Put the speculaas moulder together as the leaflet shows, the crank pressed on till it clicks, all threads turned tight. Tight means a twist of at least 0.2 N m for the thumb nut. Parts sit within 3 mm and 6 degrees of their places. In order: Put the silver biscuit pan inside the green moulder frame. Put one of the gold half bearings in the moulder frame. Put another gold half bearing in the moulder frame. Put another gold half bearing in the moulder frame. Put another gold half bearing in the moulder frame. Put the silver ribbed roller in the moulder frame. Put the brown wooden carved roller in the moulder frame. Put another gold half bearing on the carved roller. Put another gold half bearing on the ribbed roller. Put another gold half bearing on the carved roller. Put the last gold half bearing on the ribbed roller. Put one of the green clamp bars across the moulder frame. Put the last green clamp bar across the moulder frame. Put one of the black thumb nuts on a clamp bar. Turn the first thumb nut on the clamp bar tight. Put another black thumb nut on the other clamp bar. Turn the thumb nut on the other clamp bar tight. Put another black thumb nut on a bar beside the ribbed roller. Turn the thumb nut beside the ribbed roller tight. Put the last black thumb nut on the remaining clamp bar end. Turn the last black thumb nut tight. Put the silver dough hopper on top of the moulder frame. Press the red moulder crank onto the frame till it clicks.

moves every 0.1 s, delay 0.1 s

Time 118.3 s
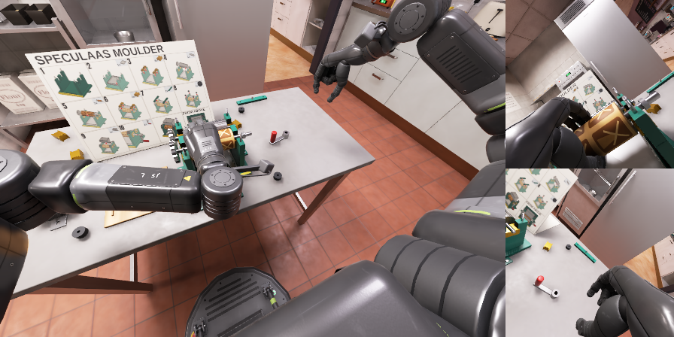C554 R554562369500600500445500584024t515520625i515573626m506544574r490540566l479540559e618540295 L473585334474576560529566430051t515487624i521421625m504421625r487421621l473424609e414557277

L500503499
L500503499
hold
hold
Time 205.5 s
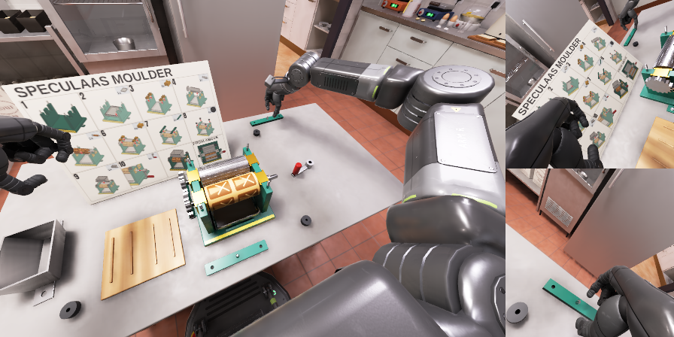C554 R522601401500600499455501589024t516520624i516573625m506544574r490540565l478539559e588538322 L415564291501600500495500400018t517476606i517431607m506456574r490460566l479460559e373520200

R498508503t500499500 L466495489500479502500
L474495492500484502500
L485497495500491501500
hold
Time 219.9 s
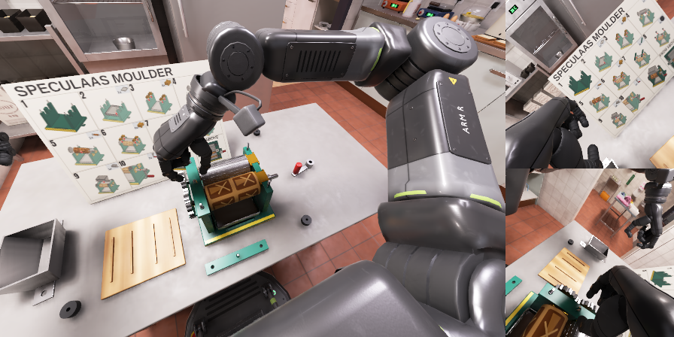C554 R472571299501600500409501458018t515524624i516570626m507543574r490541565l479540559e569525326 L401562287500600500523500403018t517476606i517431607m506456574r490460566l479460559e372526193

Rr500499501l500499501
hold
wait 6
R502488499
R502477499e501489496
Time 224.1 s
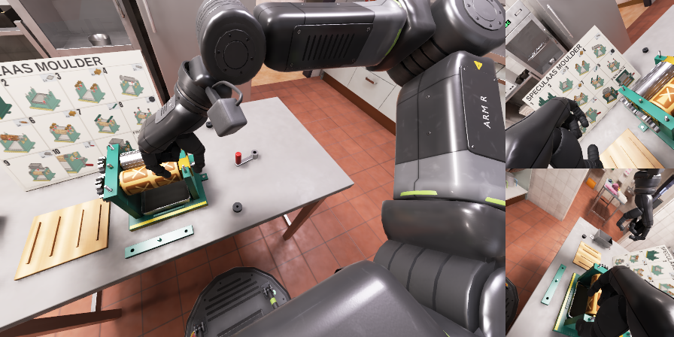C554 R468566295501600500402501480026t515519624i515575626m507544574r490540566l478539560e567517323 L396557288500600500523500403018t517476606i517431607m506456574r490460566l479460559e372526193

R485525484500530501500 L449508507
R486525484500530501500 L452510507
R486525484500530501500e454476486 L457509507
R486526485500531500500e447483487 L466506505
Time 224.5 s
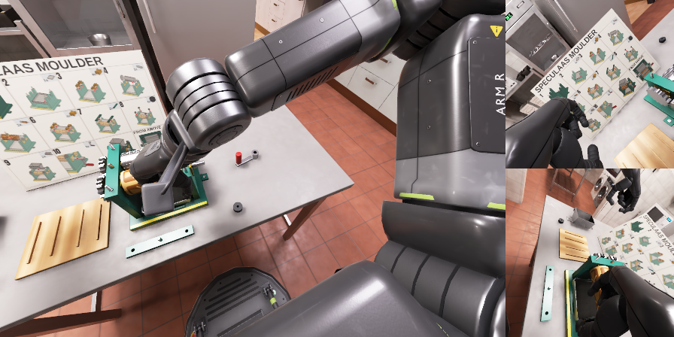C554 R463577289501600499402501521026t515518624i515575626m507544574r490540566l478539560e557505318 L377560291501600500523500403018t517476606i517431607m506456574r490460566l479460559e371531192

R486525486501530501500e443491487 L476504503
R486524485501530501500e441497487 L488502501
R486524485500530501500e438502483
R485525485500530501500e439511485 L501499500
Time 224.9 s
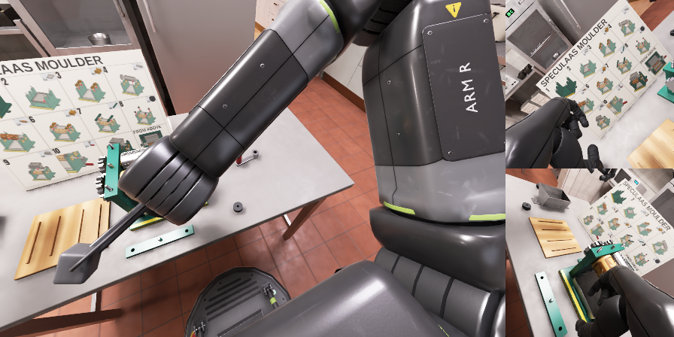C554 R457588283501600500419501559026t515518624i515575626m507544574r490540566l478539560e535501313 L368562292501600500523500403018t517476606i517431607m506456574r490460566l479460559e371532192

R486525485500530501500e441525489
R486524485500529500500e446537494
R488523487500526500500e453544496
R492521490501519500500e467541501
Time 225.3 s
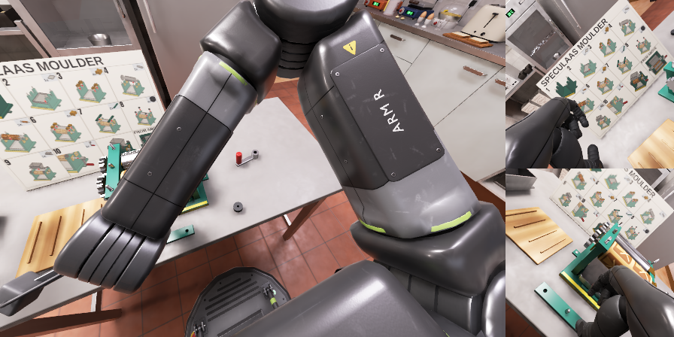C554 R450598278500600499449501586026t515518624i515575626m507544574r490540566l478539560e512509309 L368562292500600500523500403018t517476606i517431607m506456574r490460566l479460559e371532192

R496516495501510500500e480534503
R499509498500504500500e491520502
R501503499e497508501
hold
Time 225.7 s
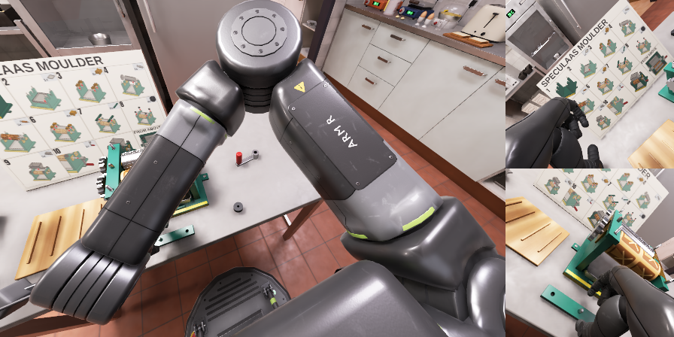C554 R448604276500600500461500592026t515518624i515575626m507544574r490540566l478539560e503523309 L368562292500600500523500403018t517476606i517431607m506456574r490460566l479460559e371532192

hold
hold
R503507500t500502500i500496499e498512503
R505515501t500508499i501491498m500500499r500500499l500501499e499525509
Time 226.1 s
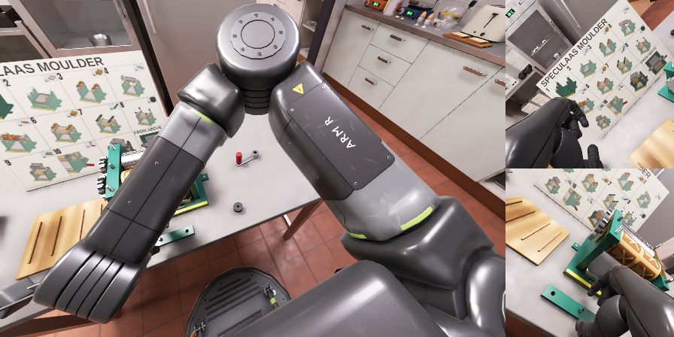C554 R448604276500600500461500592026t515518624i515575626m507544574r490540566l478539560e503523310 L368563292500600500523500403018t517476606i517431607m506456574r490460566l479460559e371532193

R505519500t500502500i500497500m499500500r499500500e498534510
R503516500t501507499i501494499m500500499r500500499e498530507
R502509499t500498501i500503501m500500501r500500501l501500501e498519503
hold
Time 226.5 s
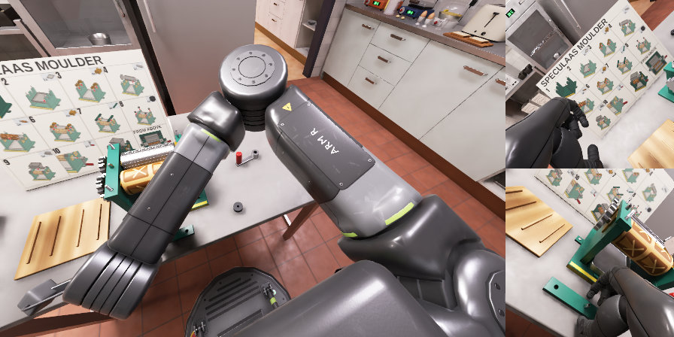C554 R450611276501600499461501592017t515525624i516568625m506543573r490540565l478540559e502534313 L368562292500600500523500403018t517476606i517431607m506456574r490460566l479460559e371532192

hold
R501499500
hold
Ri499501500
Rt500504500i499497500
Rt500507500i500495500
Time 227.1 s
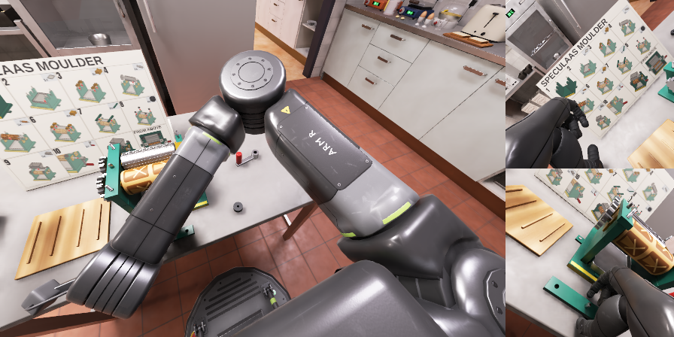C554 R450611276500600500461500592021t515521625i515572625m506543574r490540567l479539560e502536313 L368562292500600500523500403018t517476606i517431607m506456574r490460566l479460559e371532192

Ri500494500
Rt500506500i500494500
Rt500505500i500494500
Rt500500499i501494500
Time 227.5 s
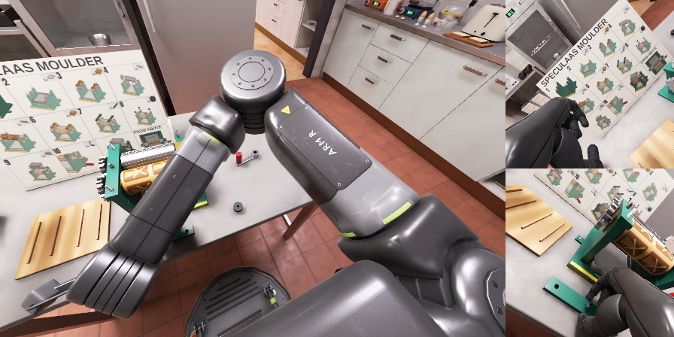C554 R450611276500600500461500592012t515528625i515566626m507543574r490540567l479539560e502536313 L368562292500600500523500403018t517476606i517431607m506456574r490460566l479460559e371532192

Rt500503499i500497499
Rt501510497i502491497m500500499r500500498l500500499
Rt501516496i502486495m500500497r500500497l500500497
Rt502519494i503482494r500500497
Rm500500497r500500497l501500497
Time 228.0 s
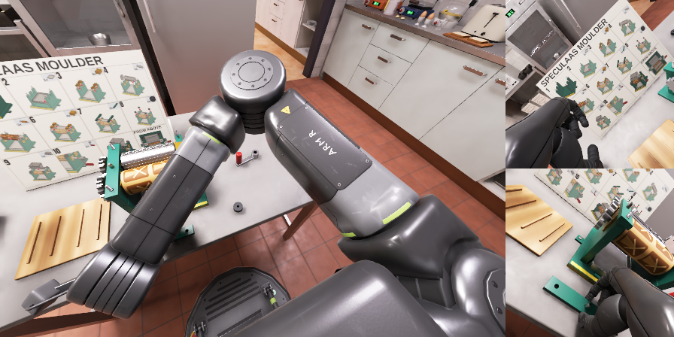C554 R450611276500600500461500592009t515530624i515564625m507544572r490540564l479539558e502536313 L368562292500600500523500403018t517476606i517431607m506456574r490460566l479460559e371532192

Rm500500497r500500497
Rm500500497r500500497l501500498
Rm500500497r500500497l500500498
hold
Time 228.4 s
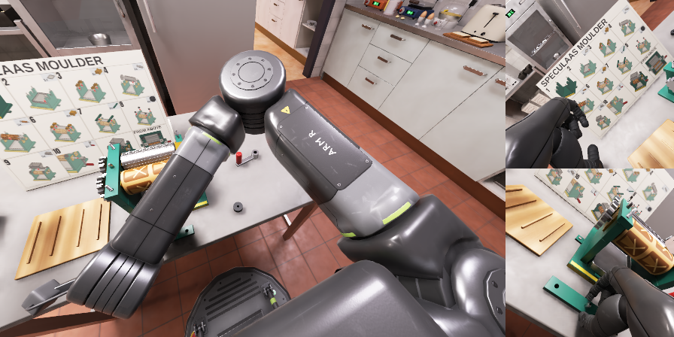C554 R450611276500600500461500592009t515530624i515564625m507544568r490540560l479540555e502536313 L368562292500600500523500403018t517476606i517431607m506456574r490460566l479460559e371532192

Rm500500497r500501497l500500498
R501493499500499501500e502501502
R501481499500497501500m500500497r500501498l500501498e507502506
R501467500500494500500e512502509
R501455500501492500500e514492508
